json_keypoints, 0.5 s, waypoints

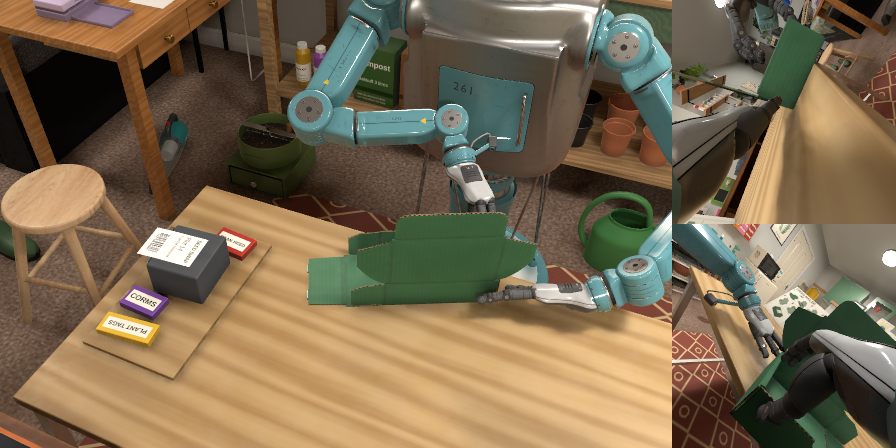R 416 83 797, 28 23 -93, 77 53 36, 75, tips 15 2 124, 21 92 126, 4 92 125. L 541 214 704, 45 -33 -83, -12 90 -42, 28, tips 56 -104 74, 26 -140 101, 4 -153 102. Base. Camera 1398 247 1728, -66 -32 -68, -42 91 -2
{"right": {"points": [381.9, 55.6, 908.4, 379.2, 57.9, 779.4, 451.8, 108.5, 813.6], "thumb": [15.3, 2.2, 124.3], "index": [21.2, 91.8, 125.7], "middle": [4.3, 92.3, 125.2]}, "left": {"points": [487.1, 253.2, 803.9, 538.6, 235.4, 694.3, 544.2, 192.3, 714.4], "thumb": [56.0, -104.0, 74.1], "index": [26.2, -140.4, 100.8], "middle": [3.9, -153.4, 101.8]}, "base": [0.0, 0.0, 0.000]}

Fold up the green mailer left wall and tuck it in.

{"right": {"points": [396.1, 66.1, 910.0, 383.0, 59.5, 781.7, 458.7, 111.5, 806.7], "thumb": [15.4, 2.7, 124.3], "index": [20.6, 91.3, 125.7], "middle": [4.3, 92.1, 125.1]}, "left": {"points": [489.5, 247.3, 804.2, 540.3, 227.6, 694.6, 544.1, 183.9, 714.8], "thumb": [55.8, -104.1, 74.0], "index": [26.4, -143.0, 97.1]}, "base": [0.1, -0.5, 0.000]}
